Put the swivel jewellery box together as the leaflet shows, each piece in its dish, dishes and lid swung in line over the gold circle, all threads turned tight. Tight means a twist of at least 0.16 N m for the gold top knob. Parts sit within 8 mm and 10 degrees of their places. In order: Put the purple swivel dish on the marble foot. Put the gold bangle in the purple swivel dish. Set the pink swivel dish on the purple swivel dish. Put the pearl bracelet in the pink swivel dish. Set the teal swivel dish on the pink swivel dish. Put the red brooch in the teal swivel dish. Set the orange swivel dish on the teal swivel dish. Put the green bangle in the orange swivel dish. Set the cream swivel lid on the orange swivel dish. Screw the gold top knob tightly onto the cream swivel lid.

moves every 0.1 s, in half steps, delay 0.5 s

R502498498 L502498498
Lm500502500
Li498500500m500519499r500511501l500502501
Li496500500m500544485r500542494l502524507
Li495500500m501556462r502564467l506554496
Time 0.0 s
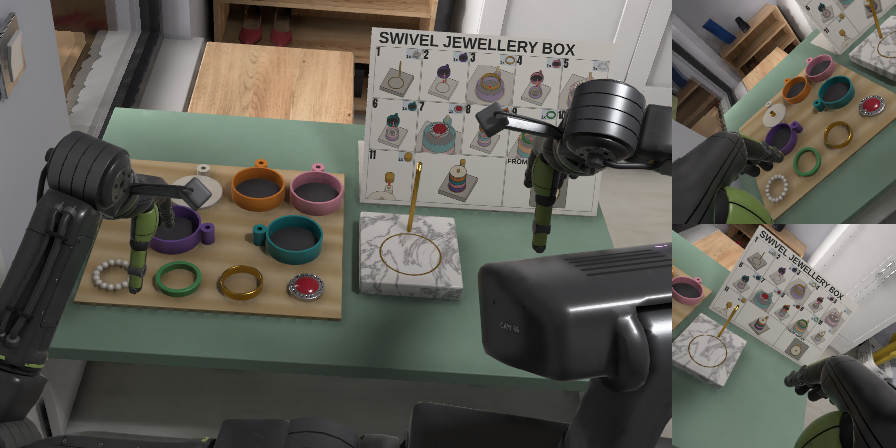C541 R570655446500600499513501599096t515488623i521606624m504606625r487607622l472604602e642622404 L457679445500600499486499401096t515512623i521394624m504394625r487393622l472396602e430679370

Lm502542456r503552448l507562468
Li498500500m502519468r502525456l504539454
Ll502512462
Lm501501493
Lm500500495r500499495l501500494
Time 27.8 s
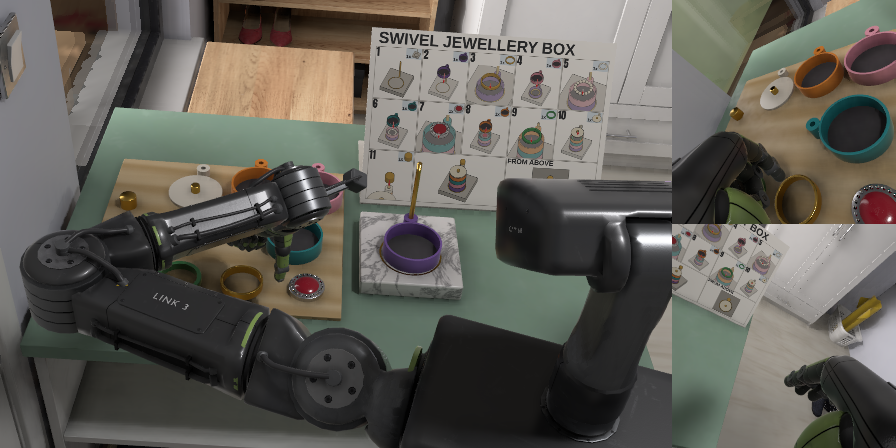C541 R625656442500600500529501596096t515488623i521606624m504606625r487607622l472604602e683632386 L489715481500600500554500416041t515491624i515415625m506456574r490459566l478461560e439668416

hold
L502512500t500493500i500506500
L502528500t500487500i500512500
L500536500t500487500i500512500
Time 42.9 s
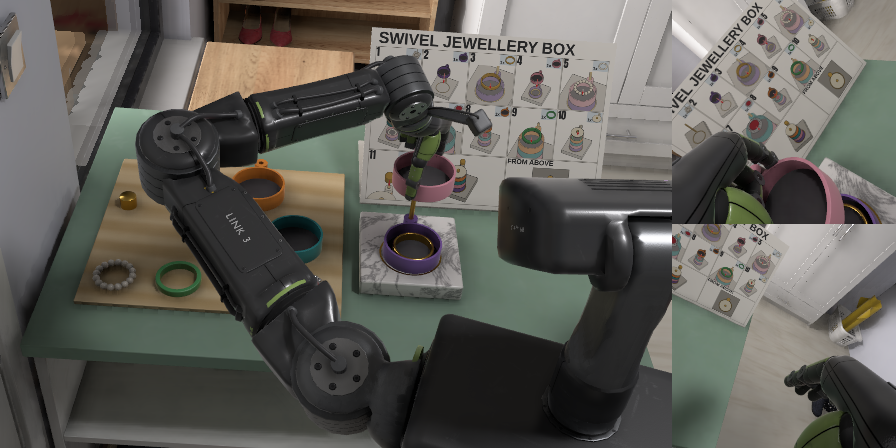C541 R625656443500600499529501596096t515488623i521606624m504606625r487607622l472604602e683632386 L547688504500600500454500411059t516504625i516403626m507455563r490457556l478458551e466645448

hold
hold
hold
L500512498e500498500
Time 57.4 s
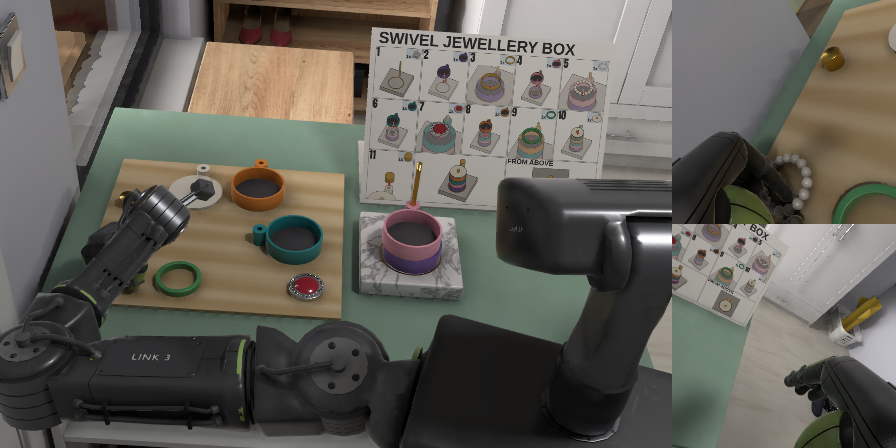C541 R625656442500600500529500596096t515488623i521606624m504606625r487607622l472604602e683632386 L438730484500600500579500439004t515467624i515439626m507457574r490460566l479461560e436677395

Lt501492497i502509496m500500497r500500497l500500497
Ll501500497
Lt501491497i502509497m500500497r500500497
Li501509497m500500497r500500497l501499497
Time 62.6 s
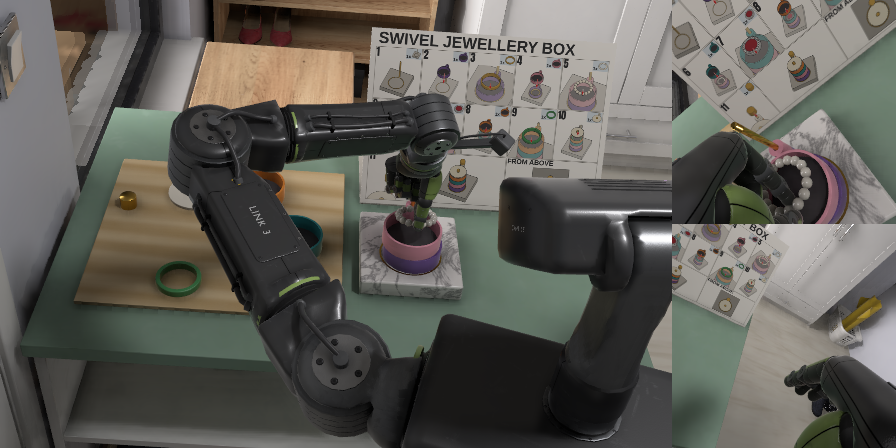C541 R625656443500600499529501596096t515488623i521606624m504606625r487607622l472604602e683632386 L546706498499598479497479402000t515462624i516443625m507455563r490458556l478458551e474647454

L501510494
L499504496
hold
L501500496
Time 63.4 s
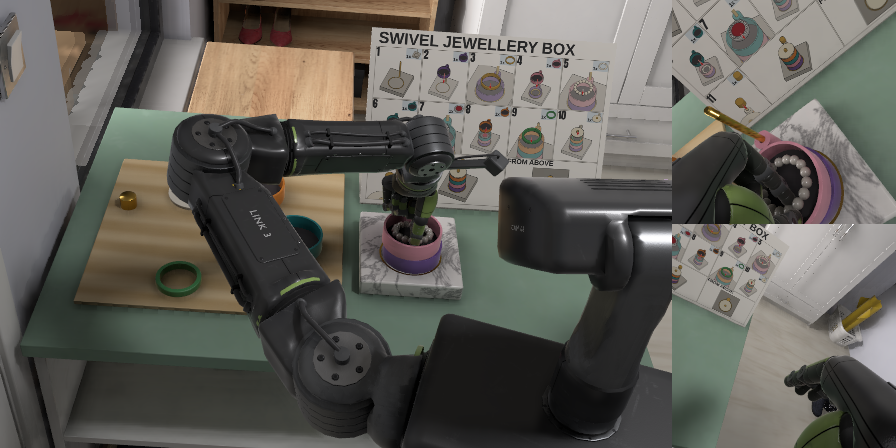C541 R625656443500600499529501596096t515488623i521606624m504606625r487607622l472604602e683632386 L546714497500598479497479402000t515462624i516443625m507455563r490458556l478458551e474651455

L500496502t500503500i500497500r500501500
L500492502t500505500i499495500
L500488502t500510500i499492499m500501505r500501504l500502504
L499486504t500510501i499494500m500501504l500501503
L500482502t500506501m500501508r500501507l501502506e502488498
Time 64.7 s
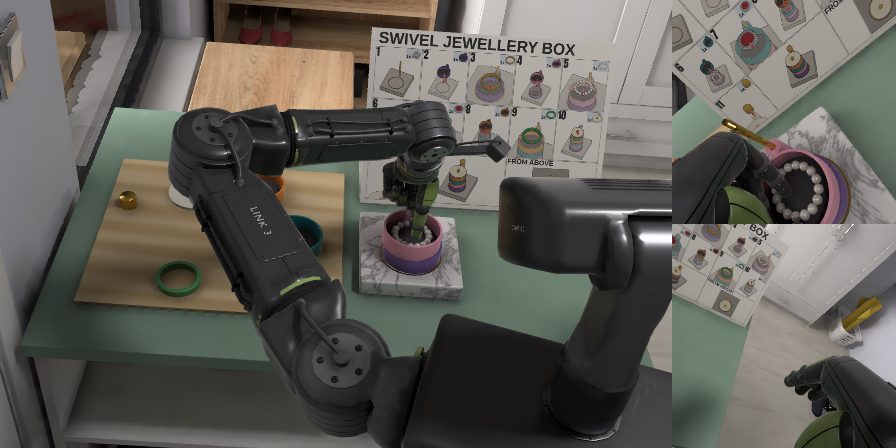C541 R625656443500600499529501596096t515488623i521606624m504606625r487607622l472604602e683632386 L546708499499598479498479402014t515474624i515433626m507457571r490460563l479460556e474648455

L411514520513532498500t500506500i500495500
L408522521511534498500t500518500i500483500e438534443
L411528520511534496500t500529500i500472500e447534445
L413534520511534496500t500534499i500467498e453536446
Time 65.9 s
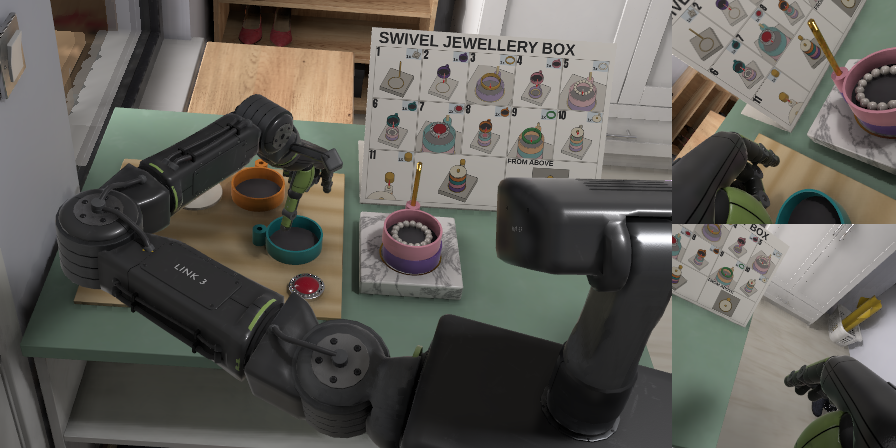C541 R625656443500600499529501596096t515488623i521606624m504606625r487607622l472604602e683632386 L504712510499600498444498417070t515511623i515395624m506457574r490460566l478460560e446662430

hold
hold
hold
hold
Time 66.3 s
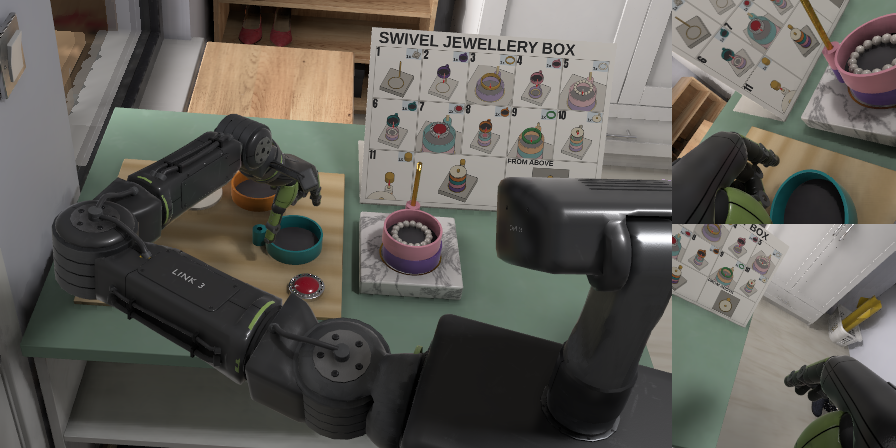C541 R625656443500600499529501596096t515488623i521606624m504606625r487607622l472604602e683632385 L500719511500600500439500420071t515512623i515395624m506457574r490460566l478460560e445663428

hold
L502512500
L504528503
L504536501500498500500
L502536498
L500528498
L500520498
hold
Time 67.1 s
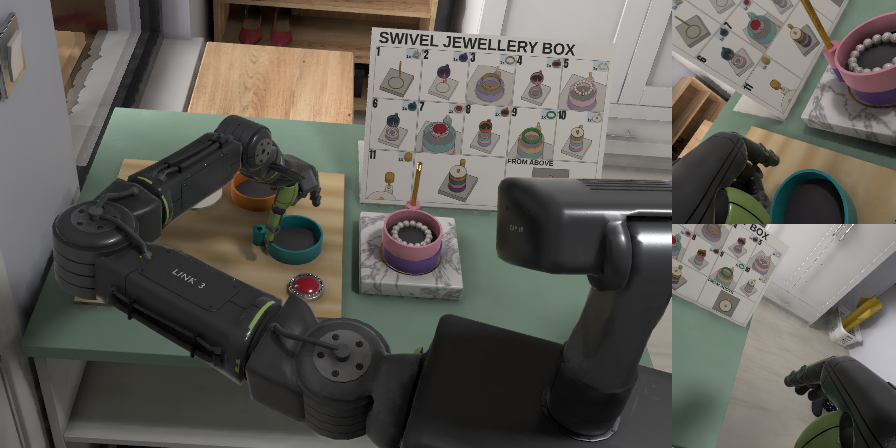C541 R625656443500600499529501596096t515488623i521606624m504606625r487607622l472604602e683632386 L500720511500600500440500420071t515512623i515395624m506457574r490460566l478460560e446664429

L503500496
hold
Lt500490502i500512502
Li500512502
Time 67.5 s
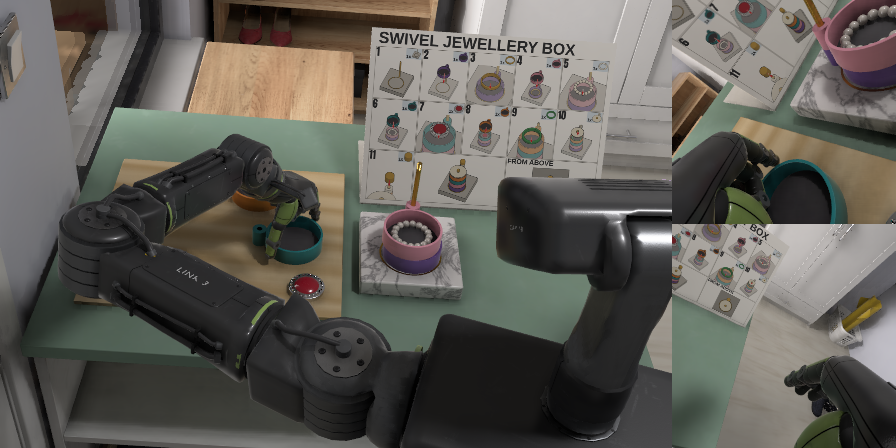C541 R625656443500600499529501596096t515488623i521606624m504606625r487607622l472604602e683632386 L500728512500600500440500420071t515512623i515395624m506457574r490460566l478460560e446665430

Lt500493501i500508501
L500498498t500480503i500510502m500500499r500500499l501500499
Lt501463503i501524502m500500497r500500497l501500497
Lt502451500i502538501
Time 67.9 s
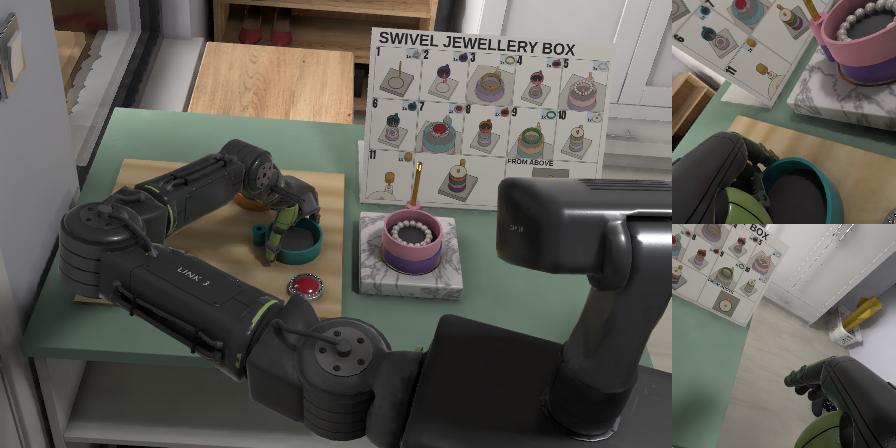C541 R625656443500600499529501596096t515488623i521606624m504606625r487607622l472604602e683632386 L501730512500600500440500420071t515512623i515395624m506457574r490460566l478460560e446665430

Li502538501m500500497r500500497
Lt502454500i502537500m500500497r500500497l500500498
Lt502454500i502538500m500500497l500500498
Lm500500497r500500497l500499498
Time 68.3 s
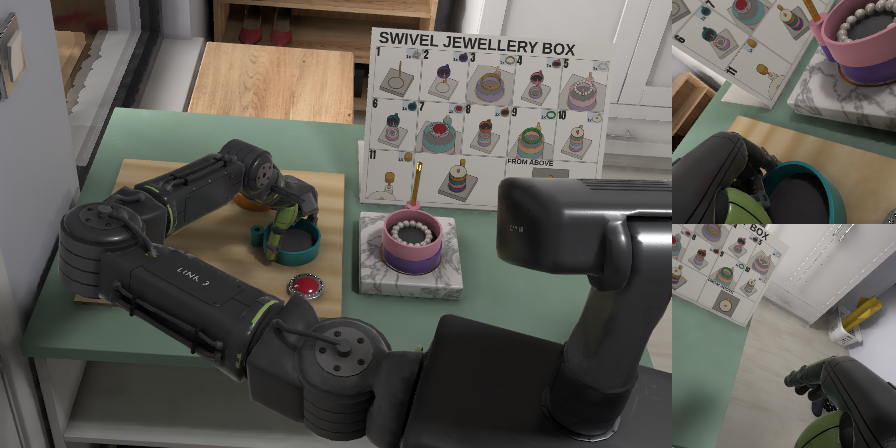C541 R625656443500600499529501596096t515488623i521606624m504606625r487607622l472604602e683632386 L501730512500600500440500420065t515510623i515402626m506457574r490460566l479460559e446665430

Lm500500497r500500497l501499498
L500492498
L502476498m500500497r500499497l500499498
L503464496
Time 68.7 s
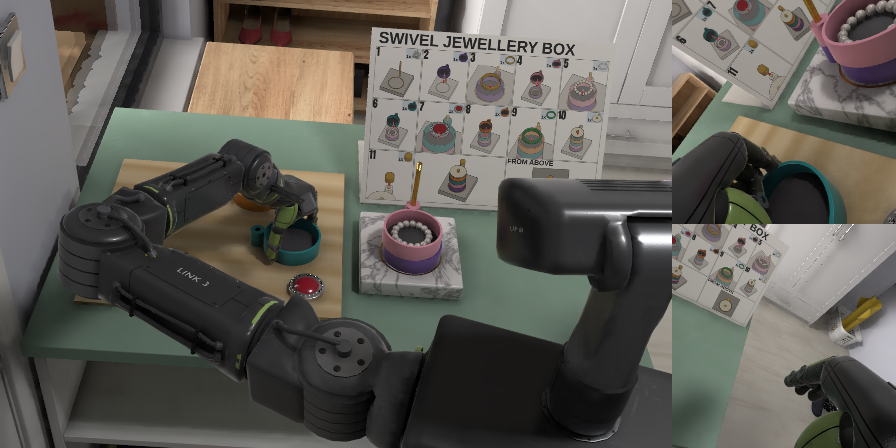C541 R625656442500600500529501596096t515488623i521606624m504606625r487607622l472604602e683632386 L501729512501600500440501420063t515508624i515402626m506457569r490460562l479460556e446665430

L507458495498502502500i501538500m500499498l500500498
L511458494498506502500t502465497i502528497m500499498r499499499l500499498
L519454497500510500500t499521499i498477498m500500507r500501507l500502505
L521456496500518500500t498535500i498469499
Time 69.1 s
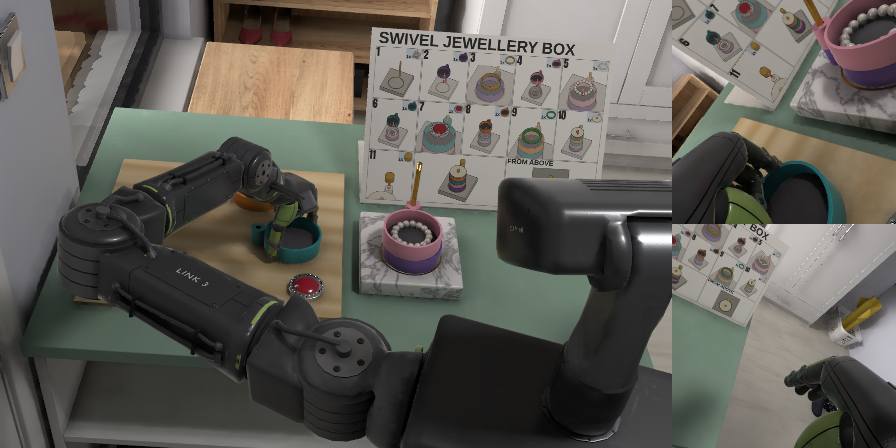C541 R625656442500600499529501596096t515488623i521606624m504606625r487607622l472604602e683632386 L501728512501600501440501420059t515504625i516402626m506457566r491460559l479459553e446665430

L515472495500514500500t498533500i498468499
Li499483498m500500505
Lr500500502l500500502
Li500497500
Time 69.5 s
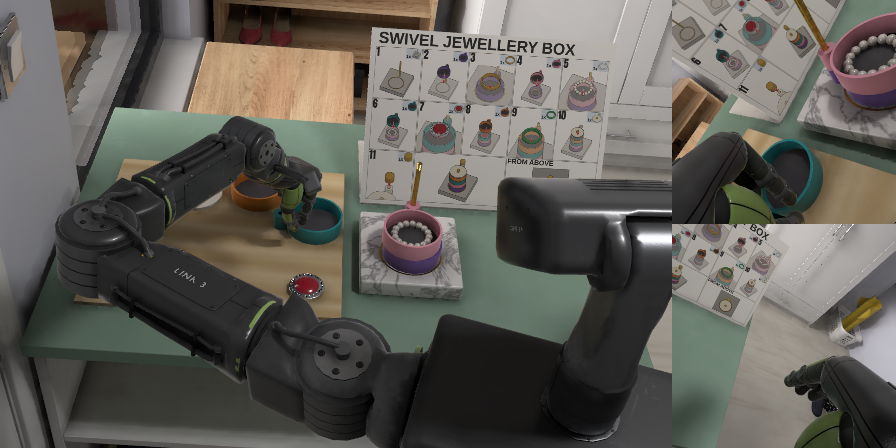C541 R625656443500600499529501596096t515488623i521606624m504606625r487607622l472604602e683632386 L502719511500600500438500422000t517463624i517444627m506456563r490459557l478458551e446664429

L505498507500496500500t500512499i500489499
L508496520500492500500t500512499i500488499l501500501
L512498531500484500500
L513500537500478500500
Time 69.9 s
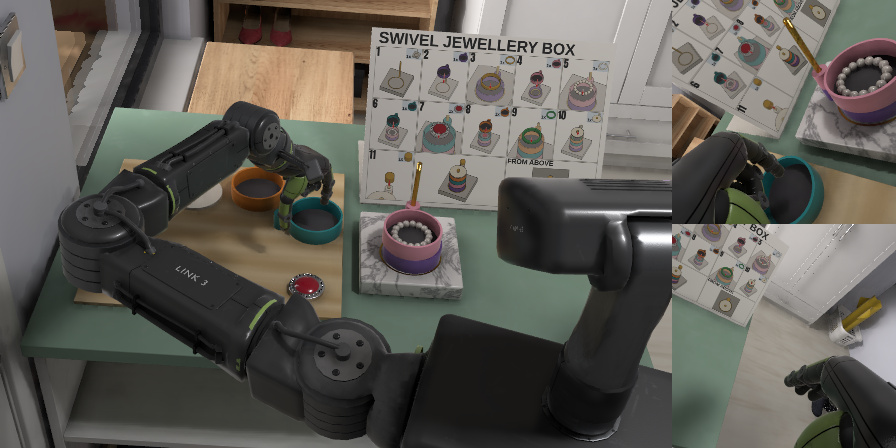C541 R625656443500600499529501596096t515488623i521606624m504606625r487607622l472604602e683632386 L505715511500600500432500427051t515499624i515408625m506457573r491460564l478461557e447663431

L513504539502476500500
L514508535502478500500
L511512527500484500500
L506516513
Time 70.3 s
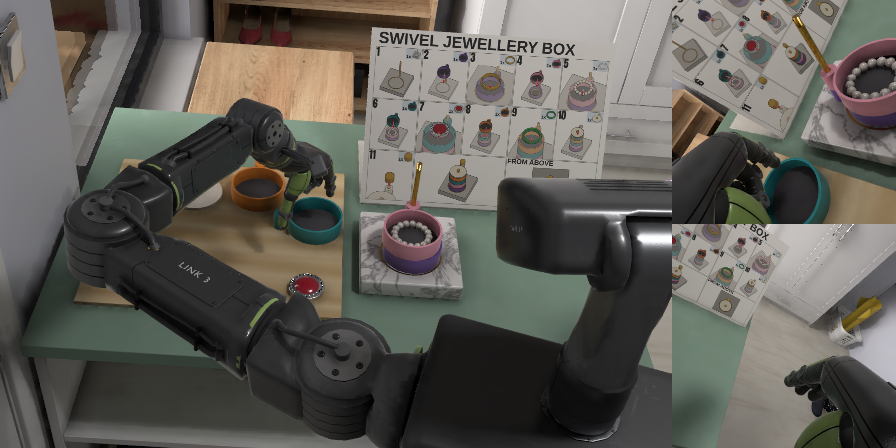C541 R625656443500600499529501596096t515488623i521606624m504606625r487607622l472604602e683632386 L506714514500600500436500424069t515510623i515396624m506457574r491460565l479461559e448662432

L502512502
hold
hold
hold
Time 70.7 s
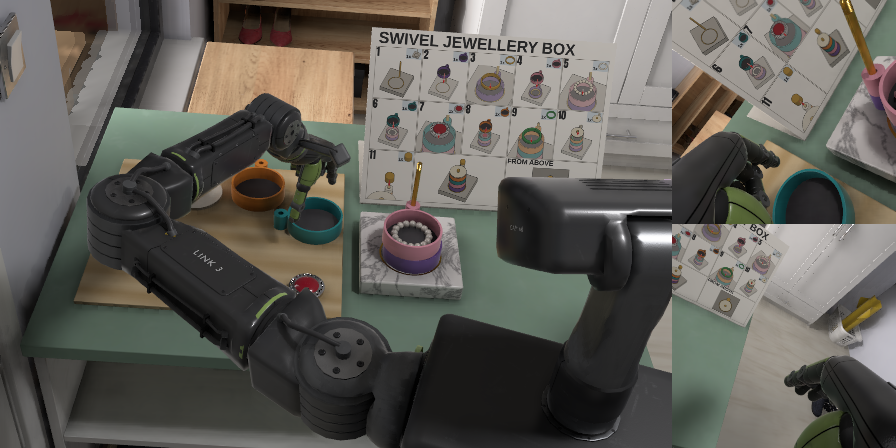C541 R625656443500600499529501596096t515488623i521606624m504606625r487607622l472604602e683632386 L508717523501600500449500414070t515512623i515396624m506457574r491460565l479461559e453662439

hold
hold
L502496498
hold
hold
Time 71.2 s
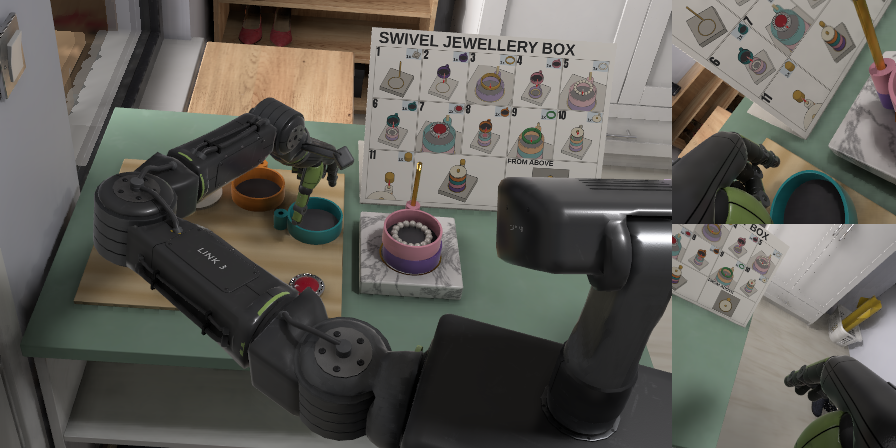C541 R625656443500600499529501596096t515488623i521606624m504606625r487607622l472604602e683632386 L509719524500600500451500413070t515512623i515396624m506457574r491460565l479461559e454662440

hold
L500512498500498500500
L500528498
L500536498
L500536498
L500530498
L502520498
L503508496
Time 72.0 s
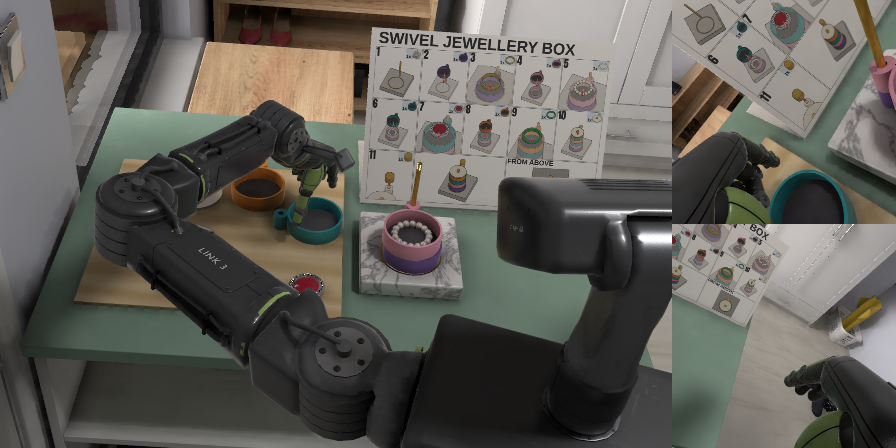C541 R625656443500600499529501596096t515488623i521606624m504606625r487607622l472604602e683632386 L509721524501600500451500413070t515512623i515396624m506457574r491460565l479461559e454662441

L501500496
hold
Lt500491501i500505501
Li500511501
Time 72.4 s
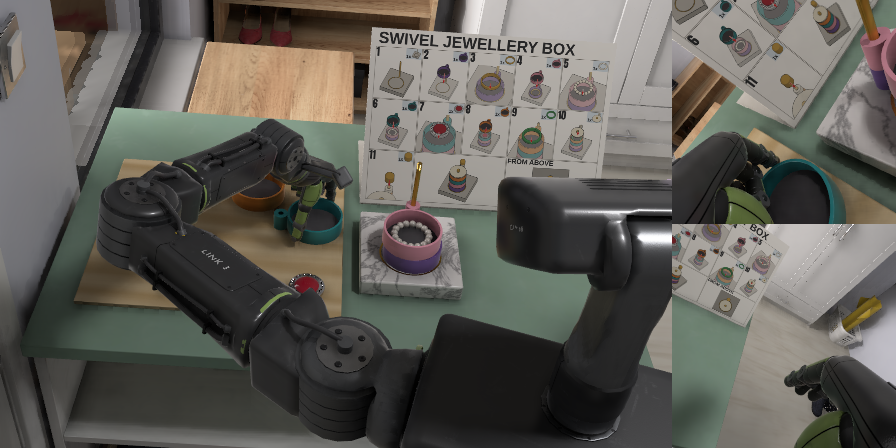C541 R625656443500600499529501596096t515488623i521606624m504606625r487607622l472604602e683632386 L509729524501600499451500413070t515512623i515396624m506457574r491460565l479461559e455664441

Lt500494501i500506501
Lt500485503i500512503m500500499r499499499l500500499
Lt501469503i501525503m500500497r500500498l500500498
Lt501457500i502540501r500500497l500500497
Lm500500497r500500497
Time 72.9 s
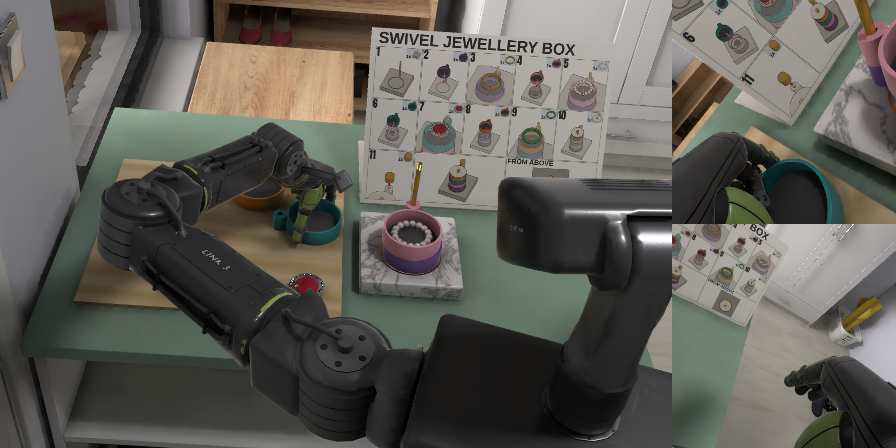C541 R625656443500600499529501596096t515488623i521606624m504606625r487607622l472604602e683632386 L509730524501600500451500413068t515510624i515397625m506457574r491460565l479461559e455665441

Lt502459498i503542499m500500497r500500497l501500498
Li503541500m500500497r500500497l501499498
Lm500500497r500500497l501499498
L500498498500500502500
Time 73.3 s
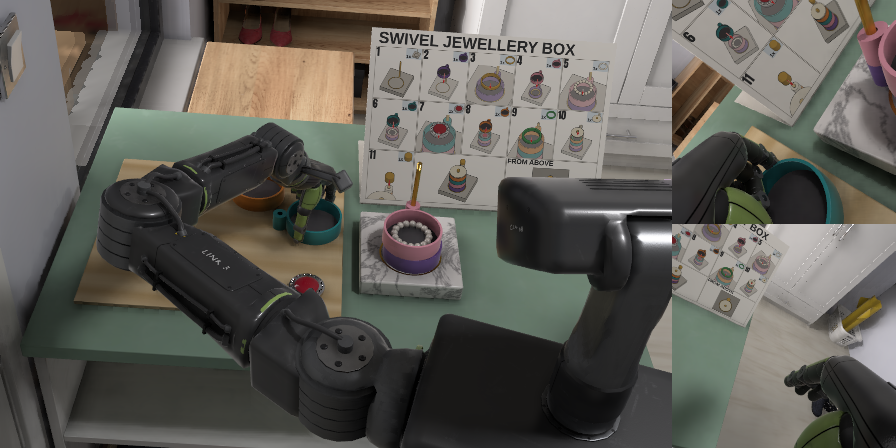C541 R625656443500600499529501596096t515488623i521606624m504606625r487607622l472604602e683632386 L509729524501600500451500413061t515505625i515401626m506457573r490460565l479461558e455665441

Lt502458498m500500497r500499497l500500498
hold
L502496498m500500497l500500498
L503482496e502486500
L503464496m500499498r499499499l500499499e498484498
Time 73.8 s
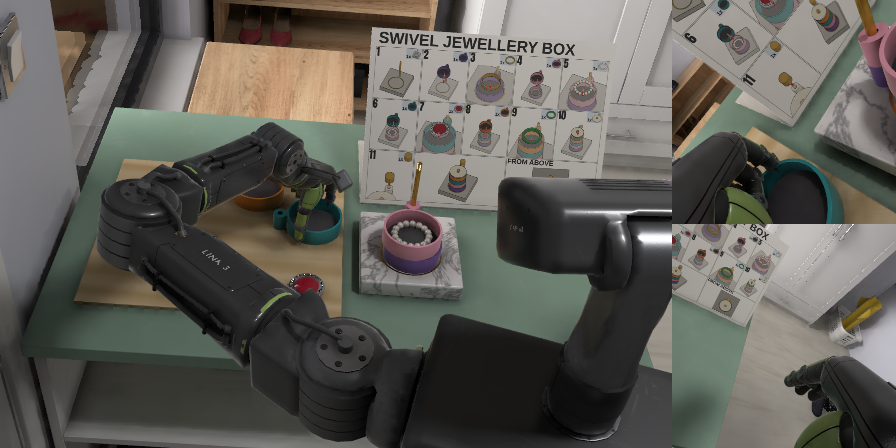C541 R625656443500600499529501596096t515488623i521606624m504606625r487607622l472604602e683632386 L509729524501600500451500413058t515504625i516404626m506457568r491460560l479460555e455665441

L507454495
L512454490500502500500
L519454487500510500500t503458498m500499499r500498499l500499499
L521454488500520500500
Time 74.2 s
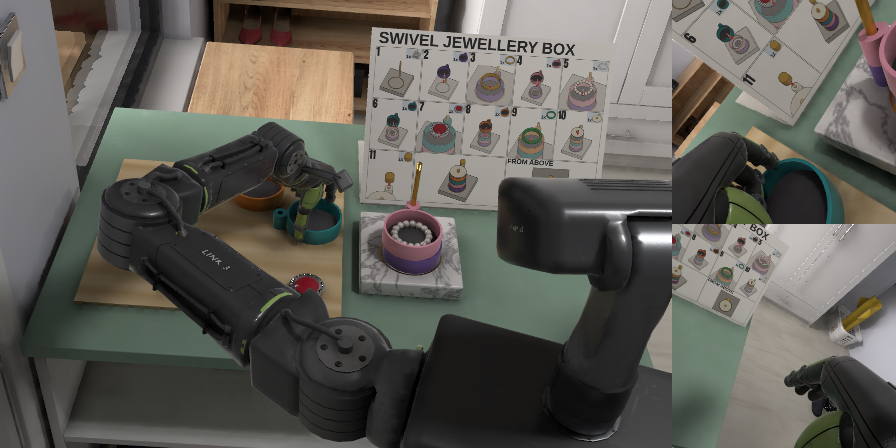C541 R625656443500600499529501596096t515488623i521606624m504606625r487607622l472604602e683632386 L509729524500600500451500413058t515504625i516404626m506456565r491459558l479460552e455665442

L523456488500530500500
L523458486500534500500
L525460484500536500500
L525460484500538500500
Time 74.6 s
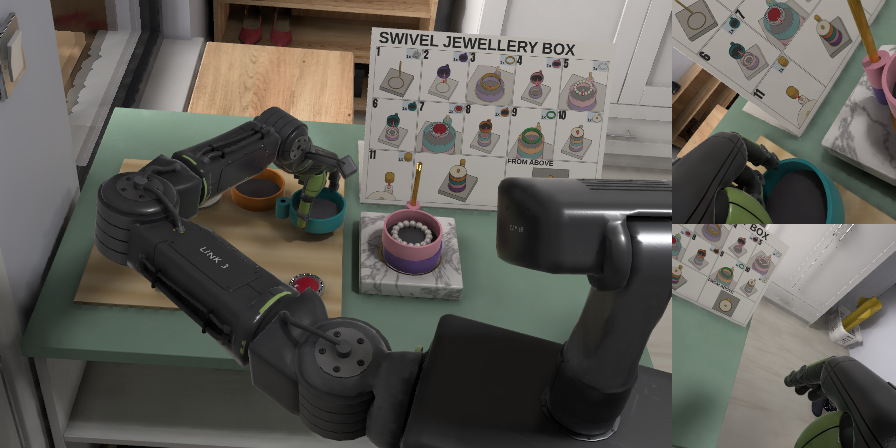C541 R625656443500600499529501596096t515488623i521606624m504606625r487607622l472604602e683632386 L510721523500600500451500413059t515504625i516404626m506456563r490459557l479459551e454662441

L525460484500538500500
L525460484500538500500
L528462483500538500500e517488516
L528462483500538500500e521486518
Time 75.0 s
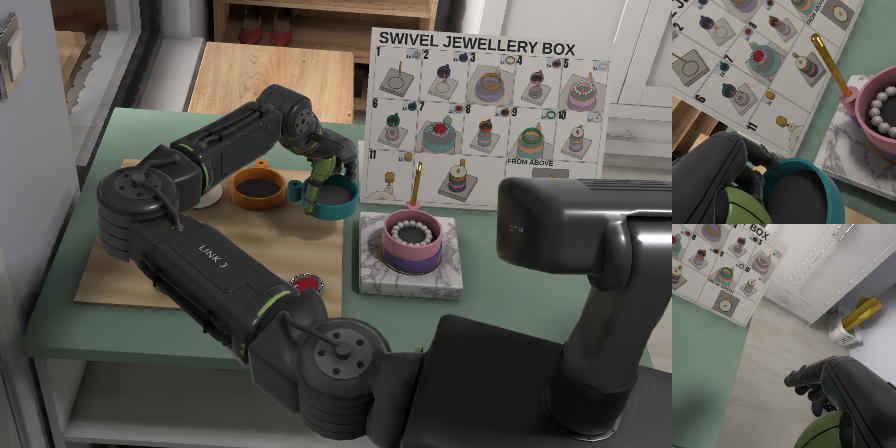C541 R625656443500600499529501596096t515488623i521606624m504606625r487607622l472604602e683632386 L515712521500600500434500425059t515504625i516404626m506455562r490457556l478458551e455661441

L526462483500538500500e523486519
L528462483500538500500
L528464483500536502500
L530464483500536502500
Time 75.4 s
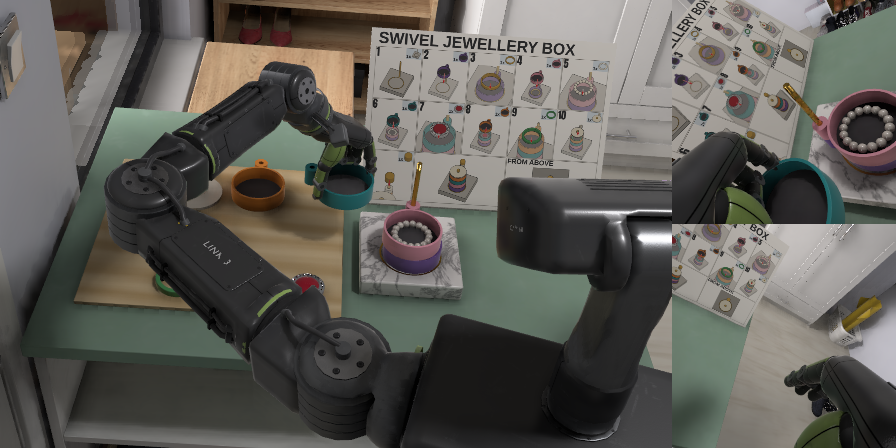C541 R625656443500600499529501596096t515488623i521606624m504606625r487607622l472604602e683632386 L520704518500600500415500447059t516504625i516404626m506455562r490457556l478458551e458659444

L530464483500538500500
L530466481500538500500
L530466479500536500500
L530468479500536500500
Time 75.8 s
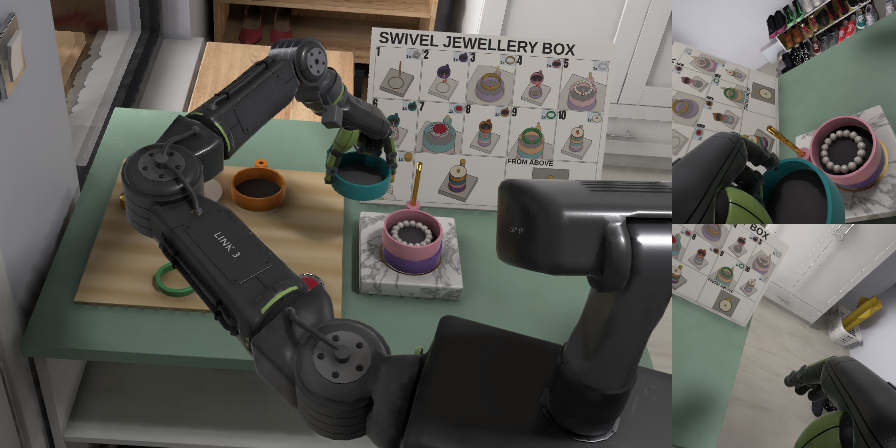C541 R625656443500600499529501596096t515488623i521606624m504606625r487607622l472604602e683632386 L526696514500600500403500474059t516504625i516404626m506455562r490457556l478458551e462656448

L532468480500538500500
L534470480500538500500
L535474478500538502500e545482519
L535482478500536502500t504458498i501539499e544482516
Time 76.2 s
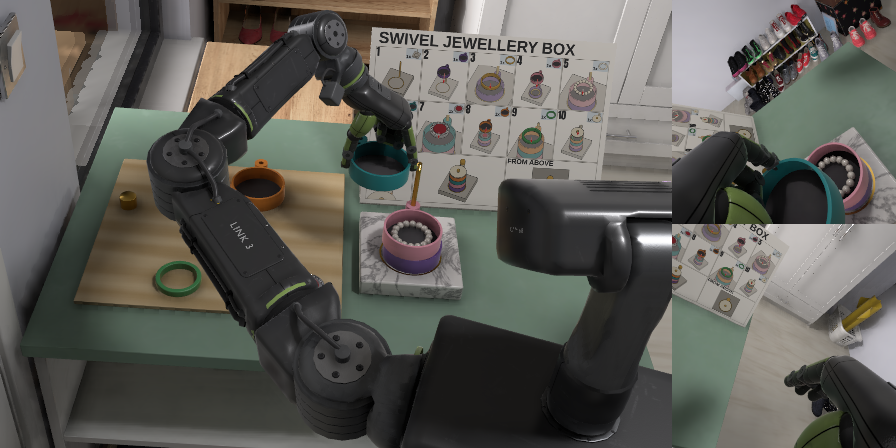C541 R625656443500600499529501596096t515488623i521606624m504606625r487607622l472604602e683632386 L532689511500600500400500503059t516504625i516404626m506455562r490457556l478458551e469654453

L532496480500530500500
L528512483500524500500
L516524489500514500500
L507526495500506500500t500457498
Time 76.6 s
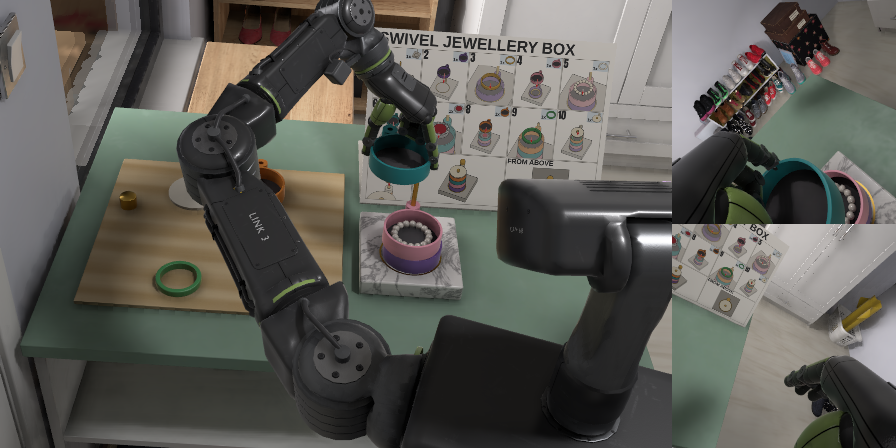C541 R625656443500600499529501596096t515488623i521606624m504606625r487607622l472604602e683632386 L539682507501600500405500531059t516504625i516404626m506455562r490457556l478458551e478652458

L501516496
hold
hold
hold
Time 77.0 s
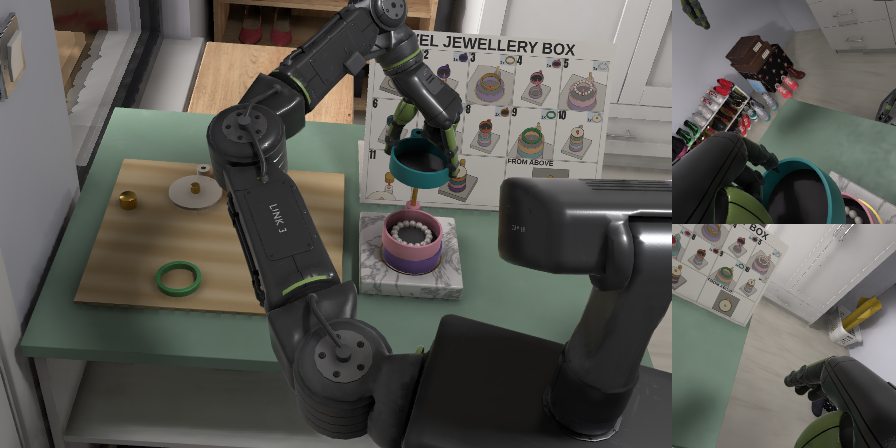C541 R625656443500600499529501596096t515488623i521606624m504606625r487607622l472604602e683632385 L546682503500600500415500553059t518504625i515404626m506455562r490457556l478458551e485650461

L502504502500500498500
L501510504
L502512502500502498500
L500510500503504496500
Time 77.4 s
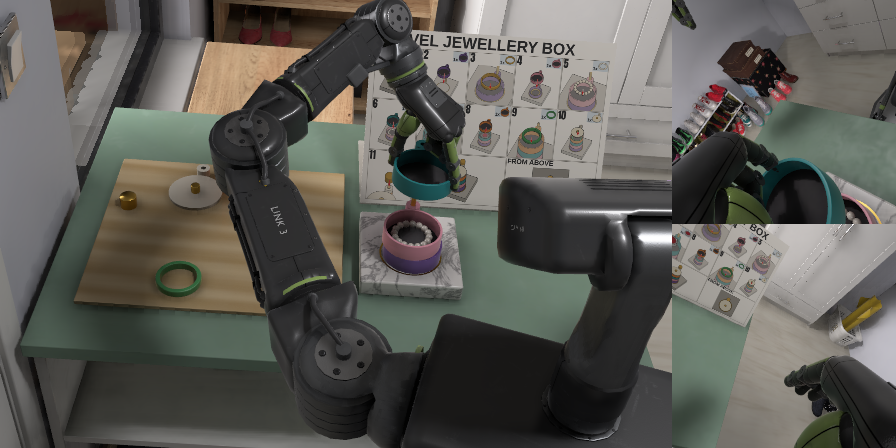C541 R625656443500600499529501596096t515488623i521606624m504606625r487607622l472604602e683632385 L547686503500600500416500555059t517504625i515404626m506455562r490457556l478458551e485652461

L500510498
L499512496
L500514498t499457498
L500514500
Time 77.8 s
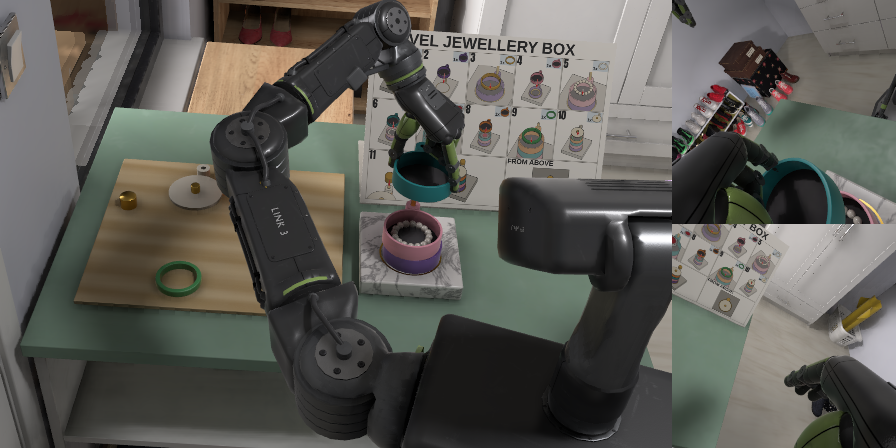C541 R625656443500600499529501596096t515488623i521606624m504606625r487607622l472604602e683632385 L547688504501600500417501555059t517504625i515404626m506455562r490457556l478458551e486653461

L502510500
hold
hold
hold
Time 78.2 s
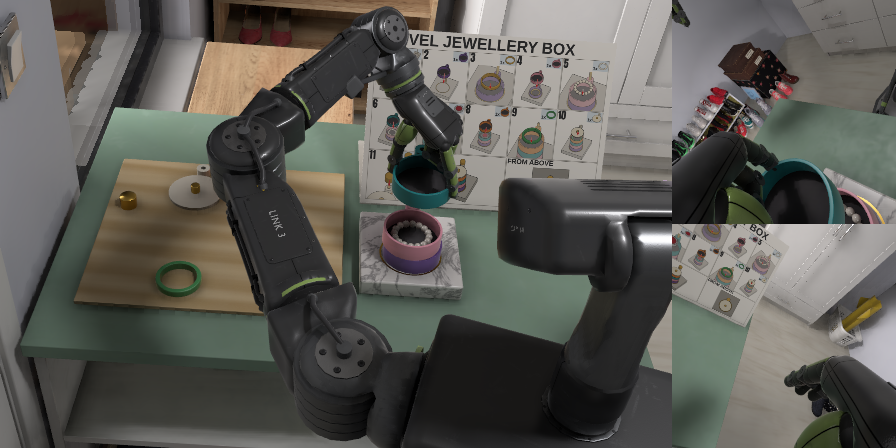C541 R625656442500600500529500596096t515488623i521606624m504606625r487607622l472604602e683632385 L547690503503600501417501556059t517504625i515404626m506455562r490457556l478458551e485655461

L502494498496500501500
L504492499493500503500
L502494498495500503500
L503494496t498457498
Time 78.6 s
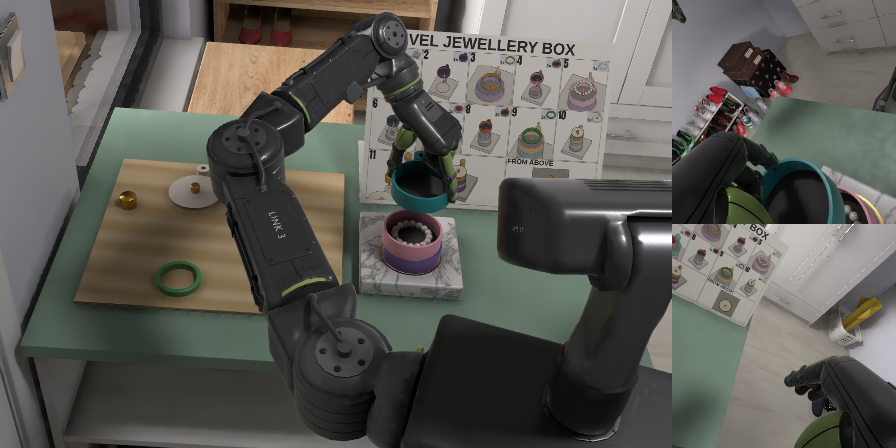C541 R625656443500600499529501596096t515488623i521606624m504606625r487607622l472604602e683632386 L547692504502600501417502556059t517504625i515404626m506455562r490457556l478458551e485656461

hold
L503496496500502500500
hold
L502500498
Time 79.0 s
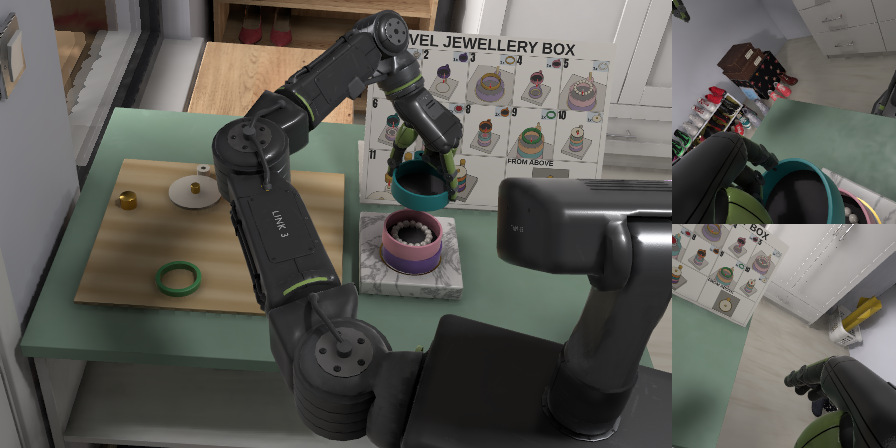C541 R625656443500600499529501596096t515488623i521606624m504606625r487607622l472604602e683632386 L547692504501600498417502556059t517504625i515404626m506455562r490457556l478458551e486656462

L500512498
L502528498
L502546498t497457498e494516499
L502560500e496522501
L500576502t500457498i503539499e499530504
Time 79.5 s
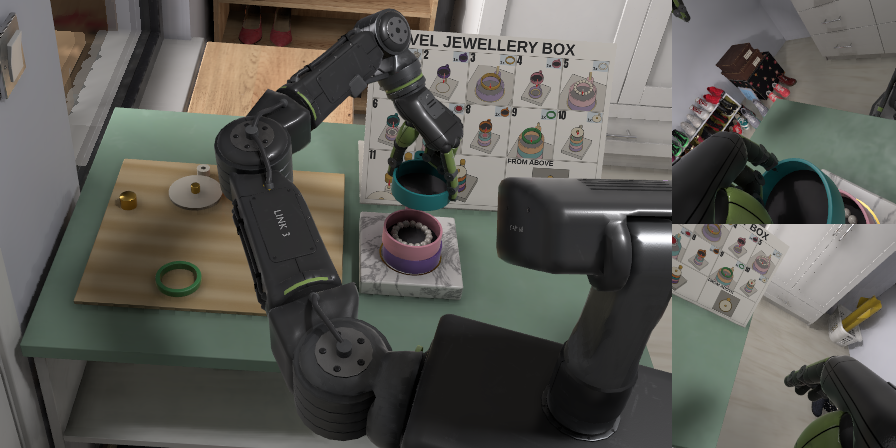C541 R625656443500600499529501596096t515488623i521606624m504606625r487607622l472604602e683632385 L548692504500600497417502556059t517504625i515404626m506455562r490457556l478458551e487655462

L495590505e498536502
L493594505
L493580505t498466501i503532502
L499502506500500500500t498490501i500516503
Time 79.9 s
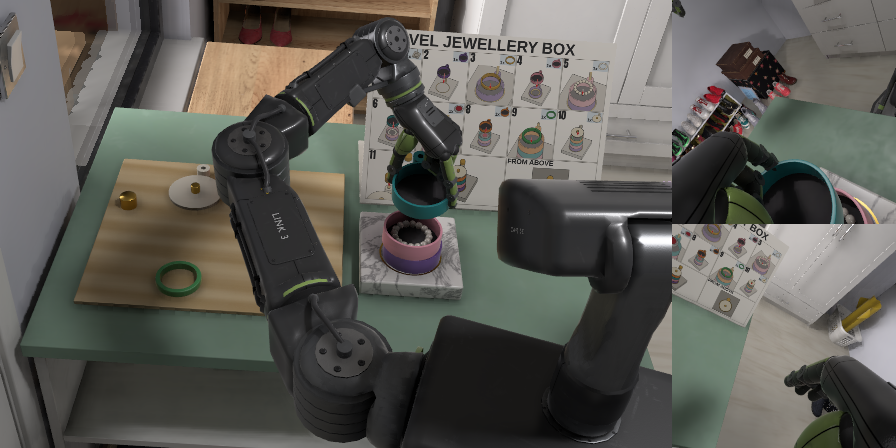C541 R625655442500600500529500596096t515488623i521606624m504606625r487607622l472604602e683631386 L548695503501600498417502556059t517504625i514404626m506455562r490457556l478458551e486657462

R501502506 Lt498502500i499507502
Lt499501500
Li499508502
L497504504
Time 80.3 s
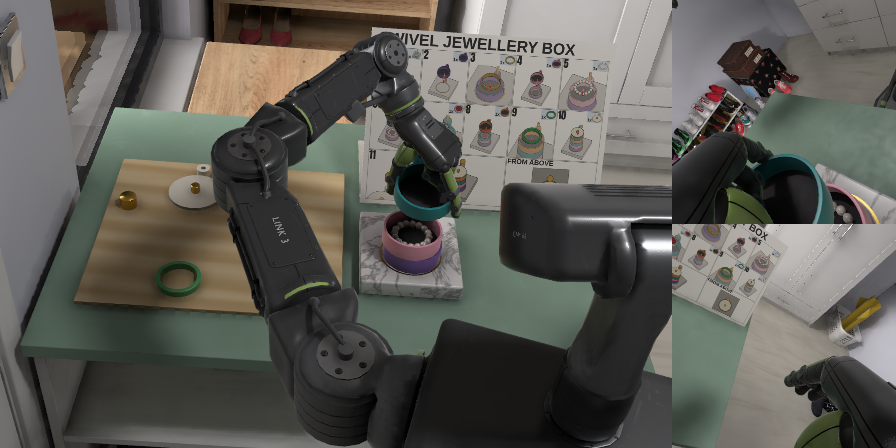C541 R625655441500600500529500596096t515488623i521606624m504606625r487607622l472604602e683632386 L548700503503600499417503555063t520504624i513398624m506455562r490457556l478458551e485659462

L497504504i500510503
L498502502t496497501i499511503
L496502499i499513503
L496502497t495496501i499515504
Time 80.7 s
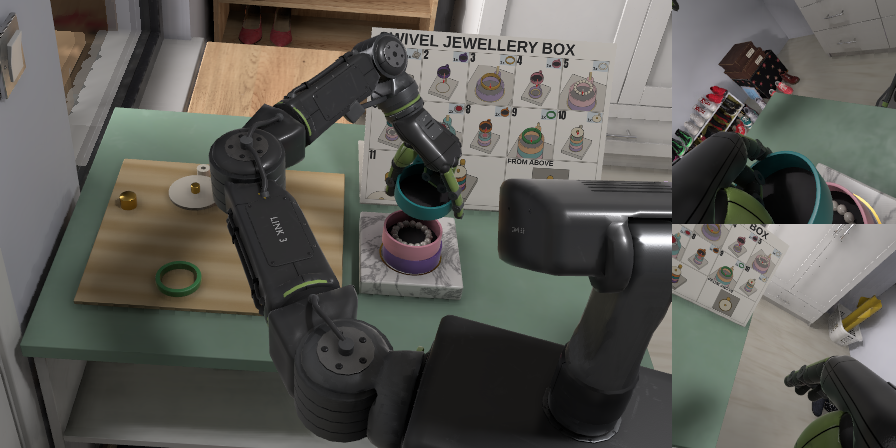C541 R625656442500600499529501596096t515488623i521606624m504606625r487607622l472604602e683632385 L549700503503600498417504555067t522507624i513395623m506455562r490457556l478458551e485660462

L500498500500500500500t496494501i500516504
Lt497492501i500517504
Li500519503
Lt496492501i500521504
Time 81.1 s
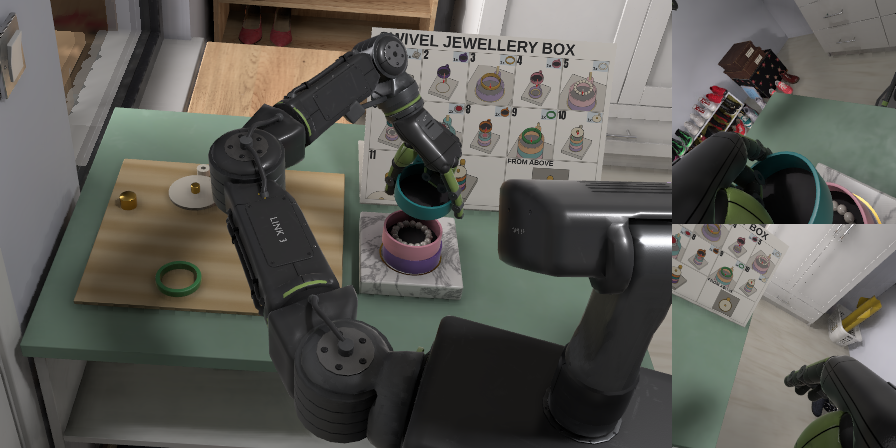C541 R625656442500600500529500596096t515488623i521606624m504606625r487607622l472604602e683632385 L549700503503600499417503555068t521508623i513396623m506455562r490457556l478458551e485660462

Lt496498501i500516504
Lt494503500i501511504m500501505r500502504l500502504
Lt493502500i503512504m500502507r500501503l500501503
Lt493497501i503512504m500501508r500502507l501502506
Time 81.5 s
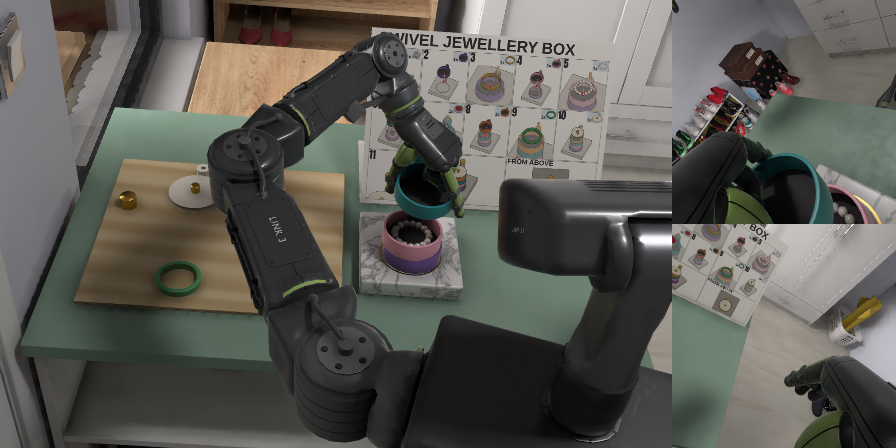C541 R625656442500600499529501596096t515488623i521606624m504606625r487607622l472604602e683632385 L549700503504600499417504556068t519509623i512396624m506455562r490457556l478458551e484660462

Lt494491502i503513504m500500506r500500504l500501503
Lt494489503m500500505r500500504l500500503
Lt495488504r500500502l500500502
L498500502502500502500t496490503r500500503
L496494499505500505500t497489503r500500504
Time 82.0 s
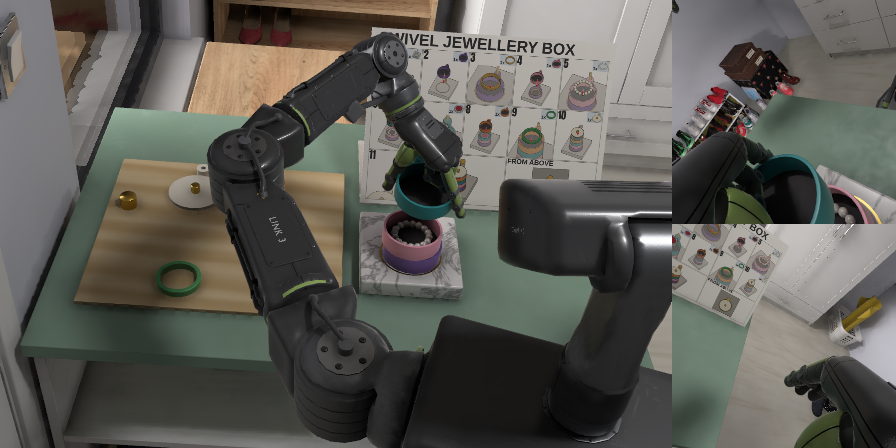C541 R625656442500600500529501596096t515488623i521606624m504606625r487607622l472604602e683632385 L549699503504600499417504556078t517518621i513395623m506456566r490458559l478460553e484659462

L498490500511500506500t497487503r500500504l500500501
L498486498517500505500t499485504i499513503r500501502
L499484496519500506500
L499484496517500505500t501492502r500500499l501500501
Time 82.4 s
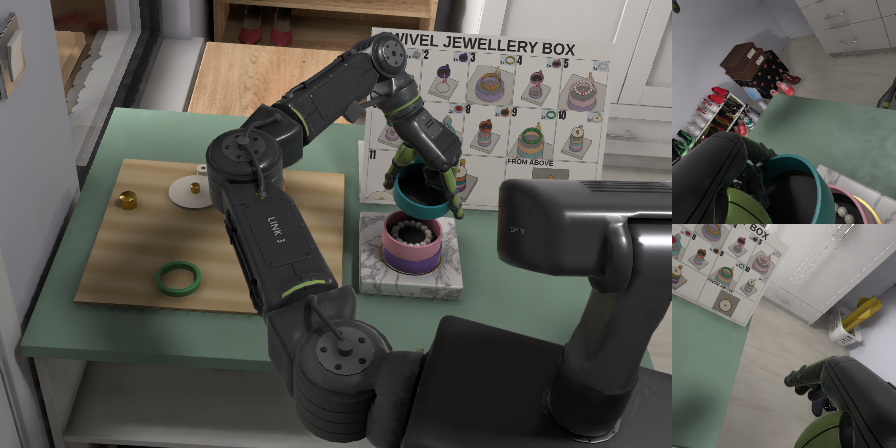C541 R625656442500600500529500596096t515488623i521606624m504606625r487607622l472604602e683632386 L549699503504600499417504555075t514516621i516395624m506457573r490459563l478460557e484659462

L499484494516500503500t502494501i499509502l501501501
L499484496510500502500t503495501
Lt503497501i499506502
L500496498502500500500t503499500i499504501
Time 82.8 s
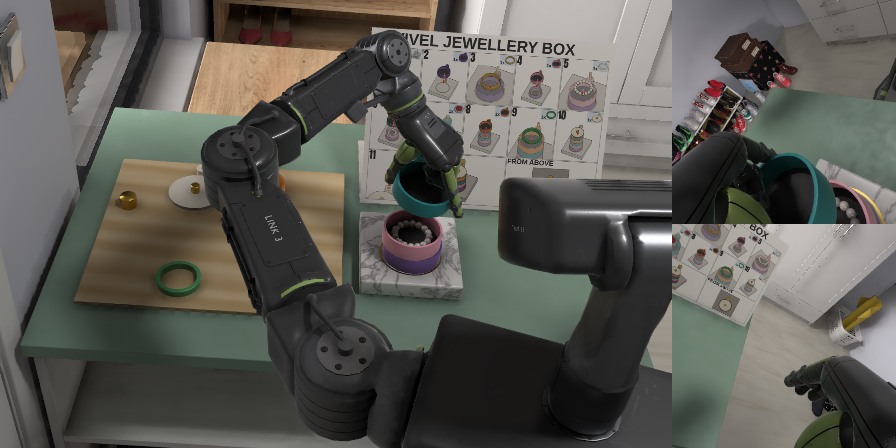C541 R625656443500600499529501596096t515488623i521606624m504606625r487607622l472604602e683632385 L549698503501600507417497555071t511513622i517395624m506457574r490460567l478460559e482658461

Li500503500
Lt503499500i500504500
Li500503500
Li499502500
